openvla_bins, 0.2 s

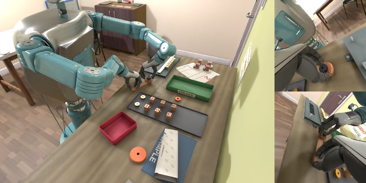R -24 -28 981, 5 77 64, 90 -32 31, 16, tips 15 30 125, 23 60 124, 6 62 124. L 71 -93 1028, 3 78 63, 98 9 -15, 38, tips 15 -20 124, 24 -73 125, 7 -73 126. Base. Camera 623, -3 -78 -63

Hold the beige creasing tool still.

129 128 127 128 128 128 54 128 128 128 128 131 129 129 129 129 128 128 128 128 128 128 102 128 128 128 128 128 128 128 128 128 128 128 128
